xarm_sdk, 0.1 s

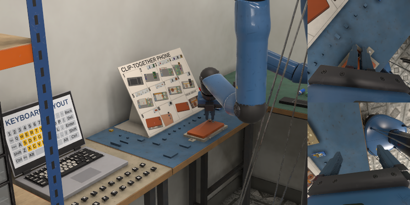R 293 -214 66, 0 0 -100, -100 3 0, 94. L 372 -44 41, 24 -41 -88, -87 -50 0, 12. Base. Camera -528 1428 706, 60 -73 -33, -78 -62 -3
right.set_servo_cartesian([293.1, -214.3, 66.1, -180.0, 0.2, -91.8])
right.set_gripper_position(850)
left.set_servo_cartesian([372.0, -43.8, 41.4, -179.8, -28.4, -60.0])
left.set_gripper_position(107)
base.move(0.0, 0.0, 0.0)

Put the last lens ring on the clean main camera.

right.set_servo_cartesian([293.0, -214.3, 66.2, -180.0, 0.2, -91.8])
left.set_servo_cartesian([372.1, -43.8, 39.2, -179.9, -28.5, -60.0])
left.set_gripper_position(82)
base.move(0.0, -0.1, 0.0)
